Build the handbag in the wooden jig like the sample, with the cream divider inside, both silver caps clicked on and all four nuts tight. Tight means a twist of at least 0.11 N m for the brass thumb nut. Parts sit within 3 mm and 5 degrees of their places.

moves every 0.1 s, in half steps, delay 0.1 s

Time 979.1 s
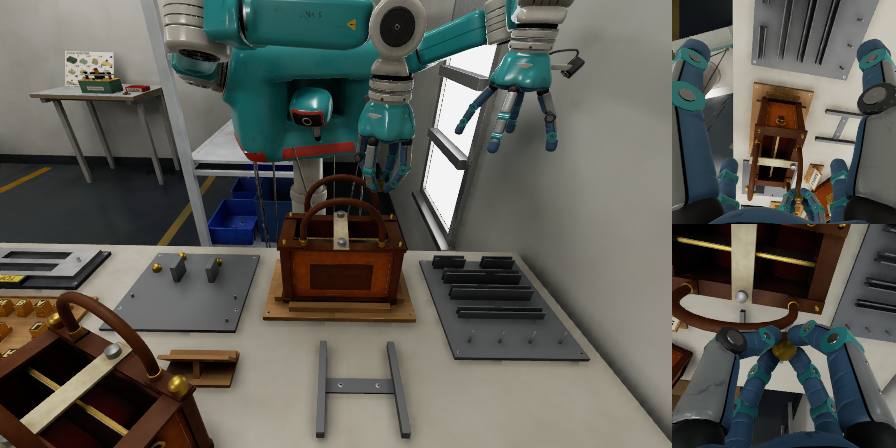C532 R520555366499600501582501443012t500488623i513500623m500513624r487500623e451501387 L570537382500600499582500442126t500572624i573500623m500427624r427500623e592493452

R534552494
R523566498499498498500
R515572499
R506558500
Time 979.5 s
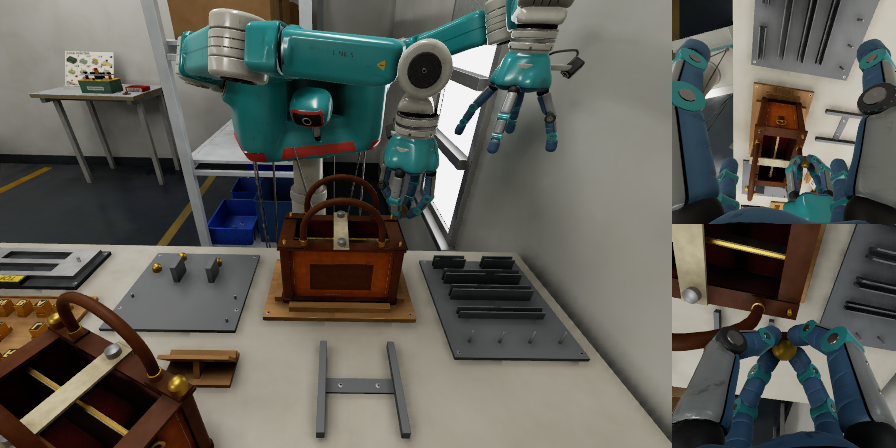C532 R529570364499600500584501445012t500488623i513500623m500513624r487500623e462513392 L570538382500600499582500442126t500572624i573500623m500427624r427500623e592493452

R503536501
R501514502
hold
R500496500
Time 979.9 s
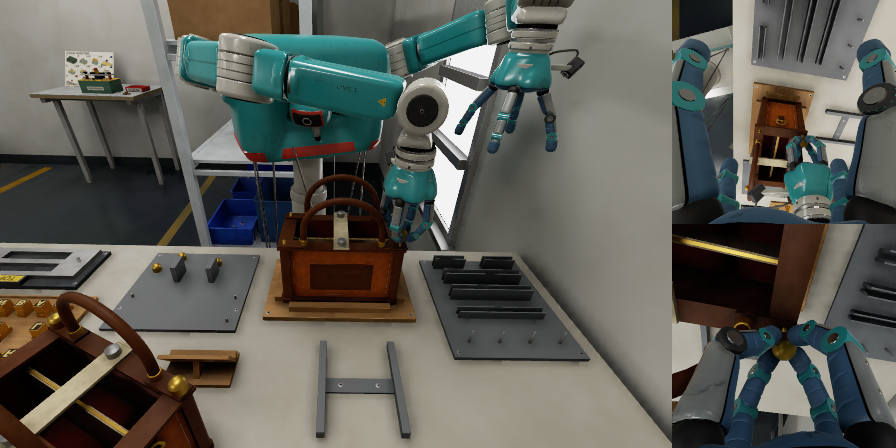C532 R530577364500600500584500445012t500488623i513500623m500513624r487500623e463517392 L570538382500600499582500442126t500572624i573500623m500427624r427500623e592493452

hold
hold
R498502505
R498510505499498503500
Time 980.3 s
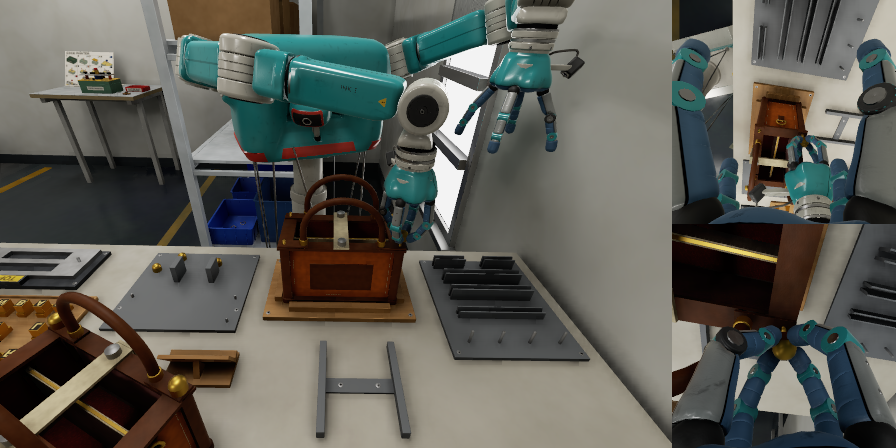C532 R530577364500600500584500445012t500488623i513500623m500513624r487500623e463517392 L570538382500600499582500442126t500572624i573500623m500427624r427500623e592493452

R499514503
R499512503498502501500
R499506503500514500500
R499500503500526500500e501496502
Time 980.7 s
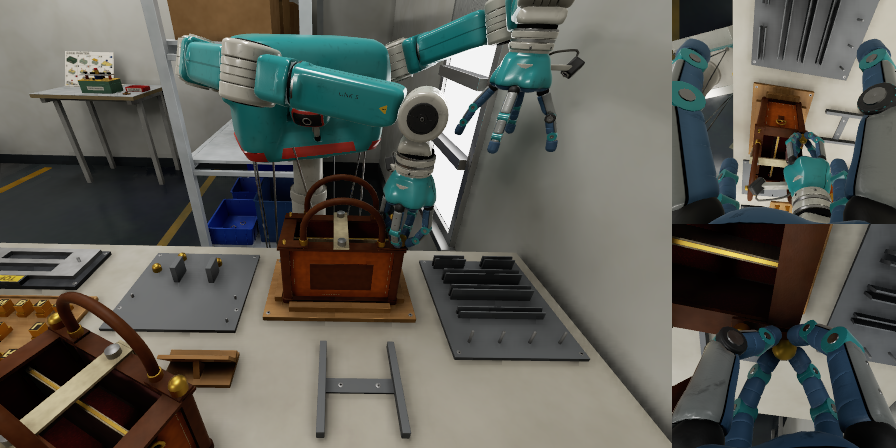C532 R529580364498600499584501445012t500488623i513500623m500513624r487500623e463518392 L570538382500600499582500442126t500572624i573500623m500427624r427500623e592493452

R499500503500528500500
R499500503500522500500
R499500503500514500500
hold
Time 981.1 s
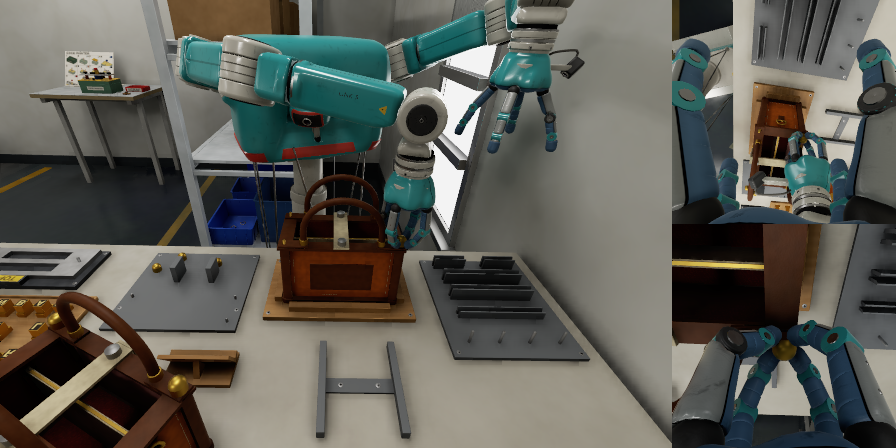C532 R529581364499600499572500431012t500488623i513500623m500513624r487500623e464518392 L570538382500600499582500442126t500572624i573500623m500427624r427500623e592494452

hold
Rt500509496i488500494m499486493r513500494
Rt500503499i496500498m500495498r505500498
Rt500499500i501500500m500501500r499500500
Rt500498500i502500500m500502500r498500500
Rt500497500i503500500m500503500r497500500
Rt500496500i504500500m500504500r496500500
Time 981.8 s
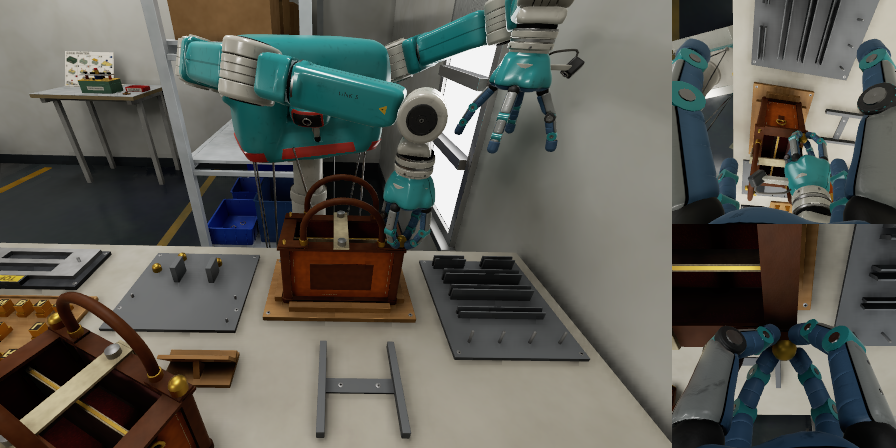C532 R529581364499600499571500429016t500486624i514500623m500515624r485500624e464518392 L570538382500600499582500442126t500572624i573500623m500427624r427500623e592494452

Rt500494499i507500500m500506499r494500499
Rt500494499i504500500m500504499r496500499
Ri503500500
Rt500499500r499500500
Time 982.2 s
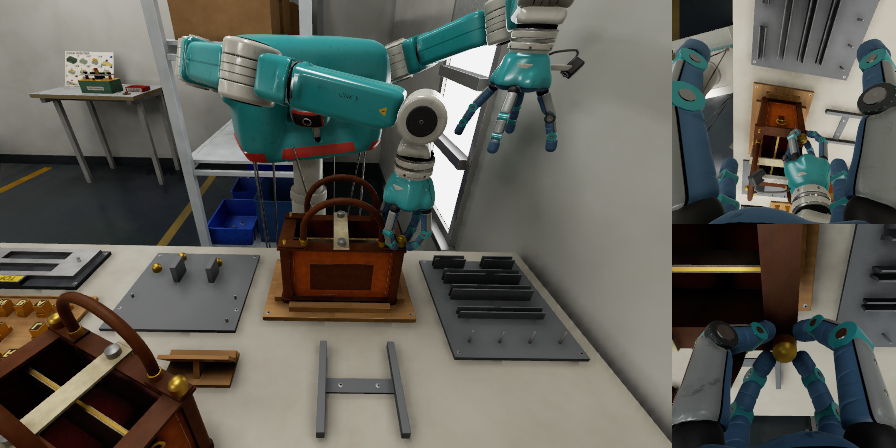C532 R529581364498600499571501429026t500481623i519500623m500520623r481500623e464518392 L570538382500600499582500442126t500572624i573500623m500427624r427500623e592494452

R498494501
R499484503
R499468503t500498500i503500500m500502500r498500500
R497448503
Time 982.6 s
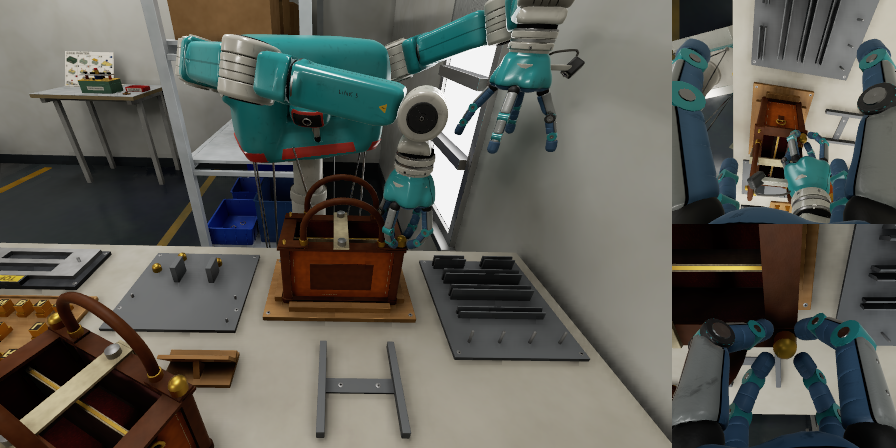C532 R529579365498600499571501429028t500480623i520500623m500521623r480500623e464517392 L570538382500600499582500442126t500572624i573500623m500427624r427500623e592494452

R495432504500498500500i502500500r498500500
R489422506
R483420506e481452494
R476434509e471454492
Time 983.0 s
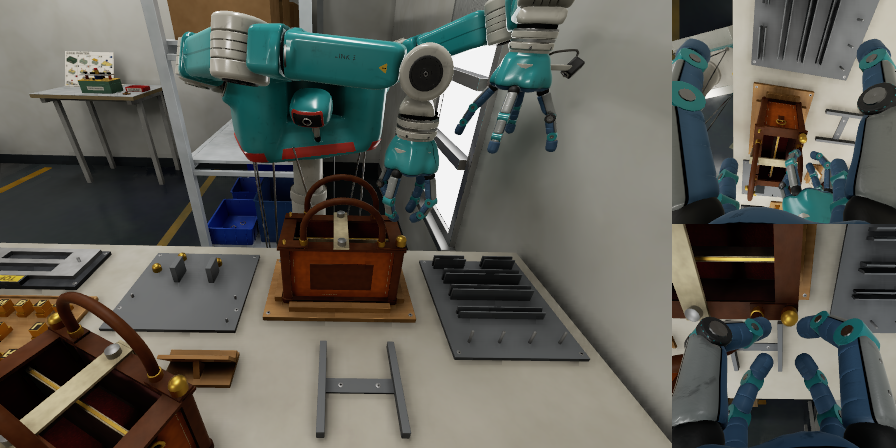C532 R528564365499600499571500430031t500478623i522500623m500522623r478500623e461510391 L570538382500600499582500442126t500572624i573500623m500427624r427500623e592494452

R464450511500498500500
R444464517500496500500
R429472522500496500500
R416482527502494499500
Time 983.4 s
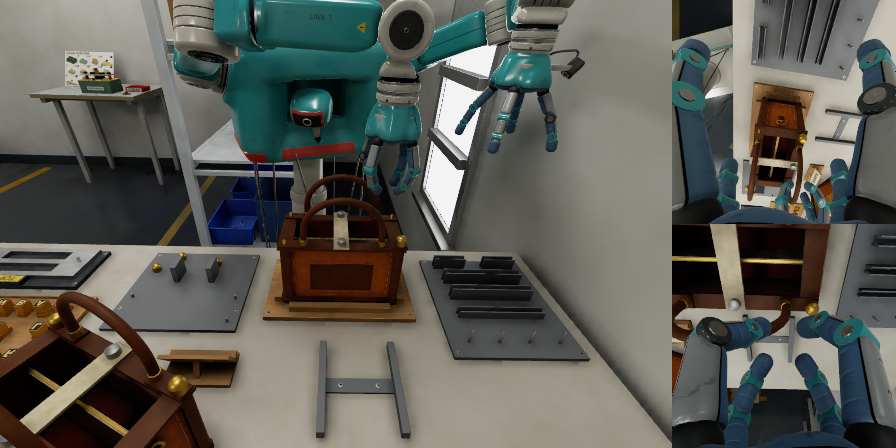C532 R518555368499600499573500431032t500478623i522500623m500523623r478500623e451501388 L570538382500600499582500442126t500572624i573500623m500427624r427500623e592494452

R411492529502494499500
R422502525500496500500e418484486
R429510522501496502500
R422518525501496502500
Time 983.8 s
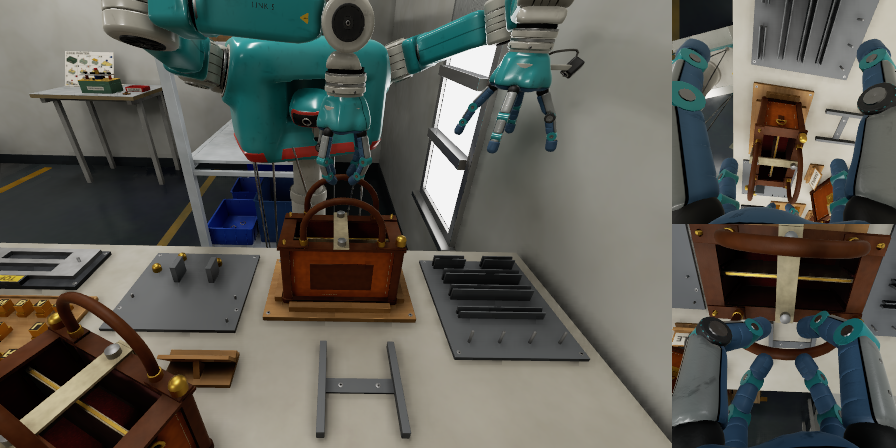C532 R500554373499600499575500434032t500477623i522500623m500523623r478500623e431497383 L570537382500600499582500442126t500572624i573500623m500427624r427500623e592494452

R412524527502494499500
R412528527502494499500
R418534526500496500500
R422546525500496500500
